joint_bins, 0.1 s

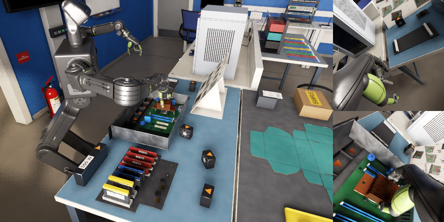R joints 101 53 -111 113 88 -38 -1, 462 -139 82, 5 -2 -100, 51 86 1, 48, tips 15 16 124, 24 79 125, 6 79 125, -10 42 56, -22 42 51. L joints 98 104 -81 126 94 -68 8, 348 401 192, 0 0 -100, -97 26 0, 37, tips 15 -11 124, 15 -83 125, 6 -44 74, -10 -40 66, -21 -39 59. Torso joints 418. Base. Camera 225 -1188 745, 19 81 -56, 98 -21 3

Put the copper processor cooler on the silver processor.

127 128 128 128 127 128 128 88 128 128 128 128 128 128 128 128 128 128 128 128 128 128 128 128 128 128 128 128 128 128 100 128 128 128 128 128 128 128 128 128 128 128 128 128 128 128 128 128 128 128
